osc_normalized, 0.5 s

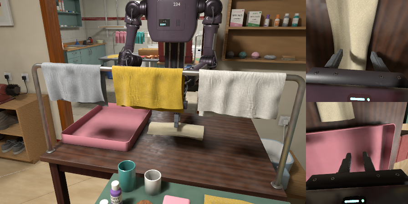R 456 -140 142, 34 0 -94, 94 0 34, 29. L 422 94 45, 1 0 -100, -100 0 -1, 72. Base. Camera 1380 200 510, -91 -22 -35, -24 97 0

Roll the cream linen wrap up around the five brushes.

[0.000, 0.000, 0.000, 0.000, 0.000, 0.000, 0.47, -0.004, 0.001, -0.168, 0.001, 0.020, -0.001, -0.59, 0.000, 0.000, 0.000]
